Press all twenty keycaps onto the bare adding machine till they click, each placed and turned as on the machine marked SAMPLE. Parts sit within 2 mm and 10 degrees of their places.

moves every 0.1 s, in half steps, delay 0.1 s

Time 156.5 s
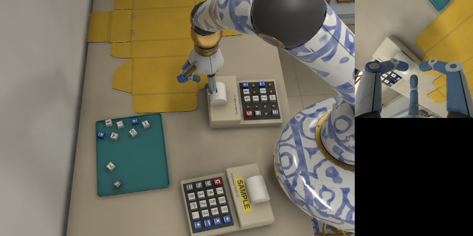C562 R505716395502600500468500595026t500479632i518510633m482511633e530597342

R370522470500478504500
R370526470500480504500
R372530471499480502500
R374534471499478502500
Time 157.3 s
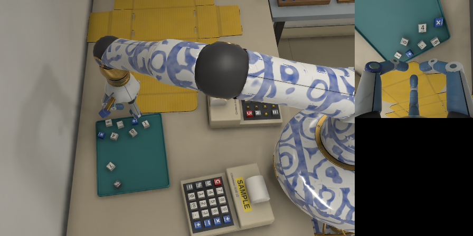C562 R450728383502600501440500580026t500479632i518511633m482511633e509629341

R440538489499484504500
R462530492499490504500
R483522495499496504500
R494512500
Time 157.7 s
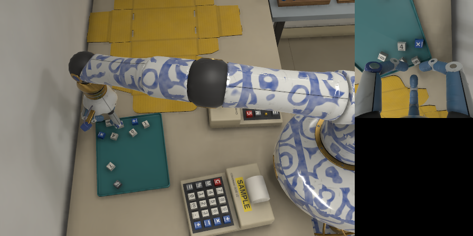C562 R437736380502600501431500573026t500479632i518511633m482511633e506645347

R497504501
hold
hold
R502514501
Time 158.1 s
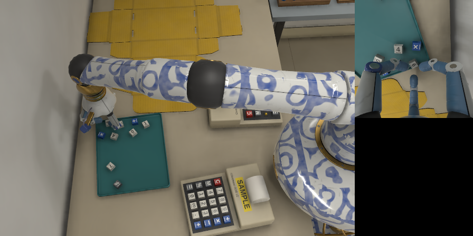C562 R436738380501600501431500572026t500479632i518511633m482511633e505647348

R503526499
R501526498
R500516500
hold
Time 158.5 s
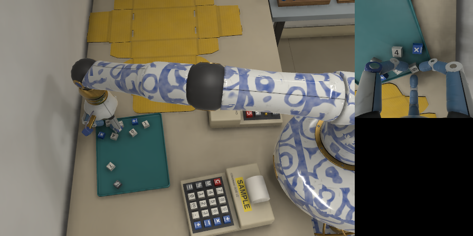C562 R436742380501600501431500572026t500479632i518511633m482511633e505649348

R500502500
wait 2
Rt500503500i498498500m502499500
Rt500505500i496497500m504498500
hold
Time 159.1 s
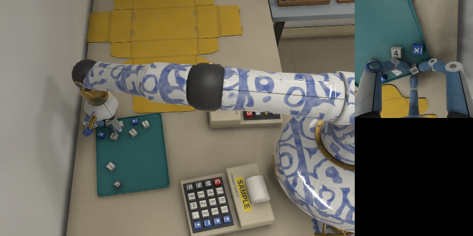C562 R436743380500600501431500572023t500481632i517510633m483510632e505650348

Rt500504500i496498500m504498500
Rt500501500i495498500m502499500
Rt500500499i499500499m501499499
Rt500502498i497498497m504497497
Ri496497496m505497496
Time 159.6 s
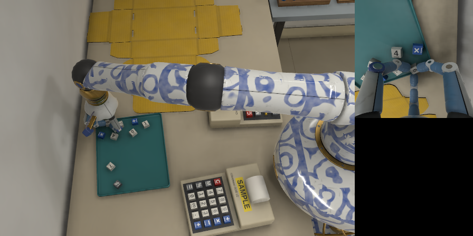C562 R436743380500600501431500572017t500483633i513508633m485509633e505650348

Ri497498498m504498498
hold
R500498500
R500486500
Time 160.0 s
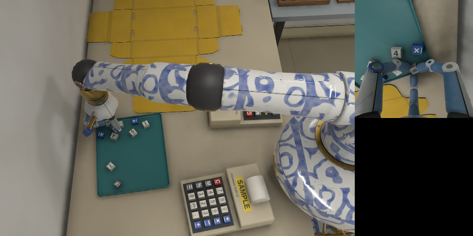C562 R436743380500600501431500572017t500483632i513507632m485509633e505650348

R502472501e500484489
R513452501
R525434503500502500500
R552426510500504500500m504497497
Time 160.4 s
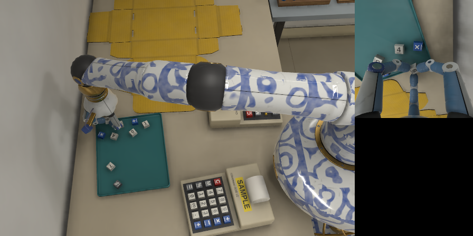C562 R437737380500600500431500572017t500483632i513507632m485509633e506645346

R577426513501504498500t500503498
R595434516501506498500i496498498m505496497
R605444518499506497500m505496496
R610456520499506497500
